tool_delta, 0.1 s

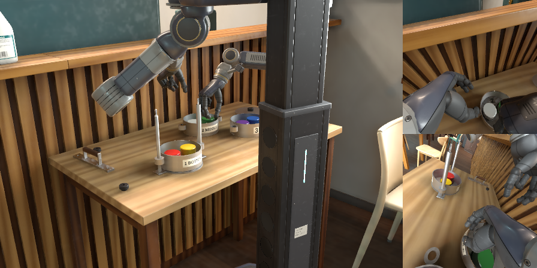R 29 489 1559, 6 98 -17, -89 -2 -45, 20, tips 15 30 124, 24 65 126, 7 64 125, -10 40 66, -22 39 60. L -94 384 1574, 34 88 32, 69 0 -73, 44, tips 15 -17 124, 24 -76 125, 6 -76 125, -10 -40 66, -22 -39 59. Base. Camera 579, -1 34 94, 100 2 0

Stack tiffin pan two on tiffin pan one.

R493485500495505529501t500500500i500500500m500499500r500500500l500500500 L476498556500500500501t500500500r500500500l500500500 B500500500
